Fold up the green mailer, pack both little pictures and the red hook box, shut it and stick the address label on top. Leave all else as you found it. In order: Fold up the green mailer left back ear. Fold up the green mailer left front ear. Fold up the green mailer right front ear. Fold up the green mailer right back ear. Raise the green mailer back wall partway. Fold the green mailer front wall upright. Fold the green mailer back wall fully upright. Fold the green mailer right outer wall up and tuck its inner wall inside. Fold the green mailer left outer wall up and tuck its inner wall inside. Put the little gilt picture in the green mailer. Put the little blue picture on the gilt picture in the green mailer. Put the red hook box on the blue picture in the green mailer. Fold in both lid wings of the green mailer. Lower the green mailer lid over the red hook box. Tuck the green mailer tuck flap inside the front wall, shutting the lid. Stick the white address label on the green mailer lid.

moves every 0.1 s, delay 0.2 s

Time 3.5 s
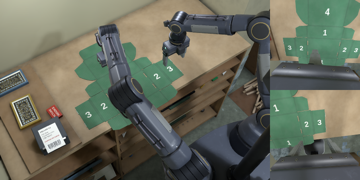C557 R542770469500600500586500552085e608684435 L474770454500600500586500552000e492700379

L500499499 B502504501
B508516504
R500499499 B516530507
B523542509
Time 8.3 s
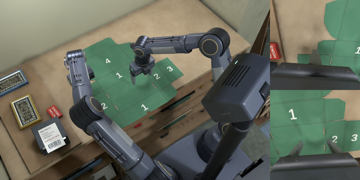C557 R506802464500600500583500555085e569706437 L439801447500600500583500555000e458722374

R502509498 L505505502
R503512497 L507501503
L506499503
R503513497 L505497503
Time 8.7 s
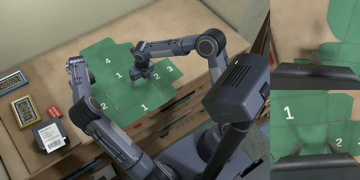C557 R506806464500600500583500555085e568707437 L439807447500600500583500556000e458723375

L506492503
L507485504
L510479506
L513477509
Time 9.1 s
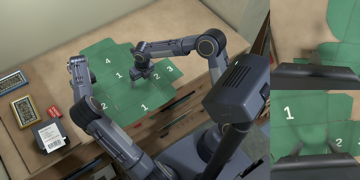C557 R506806464499600501583500555085e569707437 L440806447499600499583501556000e458723376

L517476511
L521478513
L526487516
L529497519
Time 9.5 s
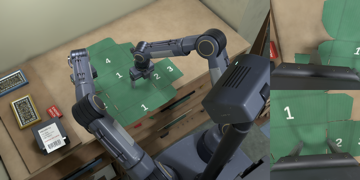C557 R506806464499600501583500555085e569707437 L442797449499600499583502556000e461720376

L530502520
L527501518
L526507516
L522513514
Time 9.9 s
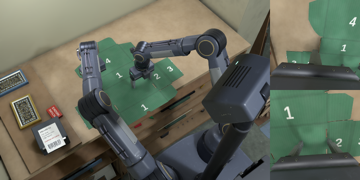C557 R506806464499600501583500555085e568707437 L453794456500600499583501556000e466720381

L518518511e503511512
L514521509
L510519506
L509514500
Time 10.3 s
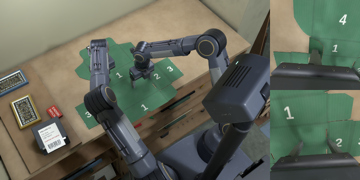C557 R506806464499600501583500555085e568707437 L462799462500600499583501556000e469723387

L515503482
L521496462
L511492452
L495489451
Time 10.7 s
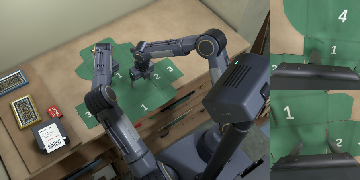C557 R506806464500600501583500555085e568707437 L467804461500600500583500556000e469723387

L487489451
L487490450
L492491450e496480457
L496492448
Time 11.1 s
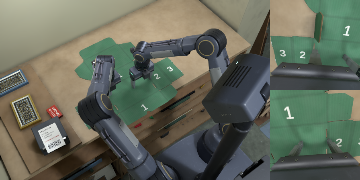C557 R506806464499600501583500555085e568707437 L467801441500600500583500556000e467710370

L498492448
L500494451
L505503453
L511513458
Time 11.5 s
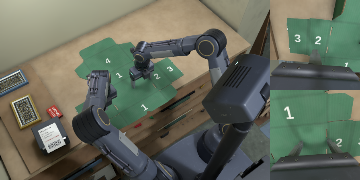C557 R506806464499600501583500555085e568707437 L465798420500600500583500556000e467701351

L509519475
L505519491
L502516501
L502512501
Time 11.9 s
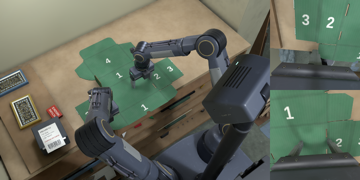C557 R506806464499600501583500555085e568707437 L467802403500600500583500556000e470697341

L505506503
L507500504
L506499504
L505497504
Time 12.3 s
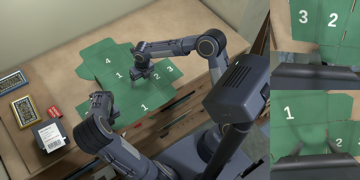C557 R506806464499600501583500555085e568707437 L468807404500600499583500556000e469698344

L506491504
L507485505
L510480507
L512478509
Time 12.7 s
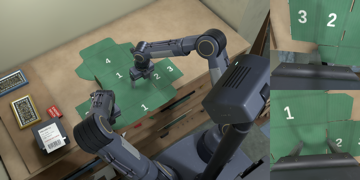C557 R506806464499600501583500556085e569707437 L469805404499600498583502556000e470697343

L516477512
L519479515
L525486518
L528496521
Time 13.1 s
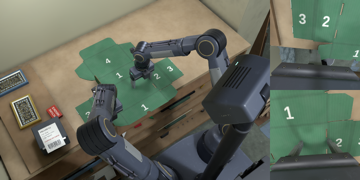C557 R506806464499600501583500556085e568707437 L472797405499600498583502556000e472695342

L529502520
L528503518e498505519
L525507516
L522513515
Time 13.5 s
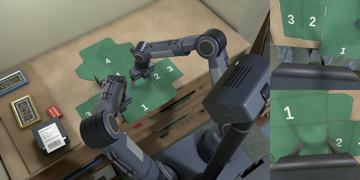C557 R506806464499600501583500556085e568707437 L482794413500600499583501556000e474696347

L518518512
L515522509
L510519506
L504513506
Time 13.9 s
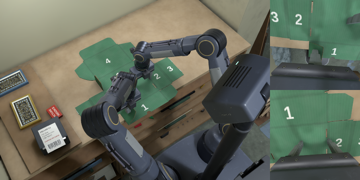C557 R506806464499600501583500556085e568707437 L491799419500600499583501556000e473698356

L489503519
L475496534501500500540
L468496535500500500540
L468494526500500500540
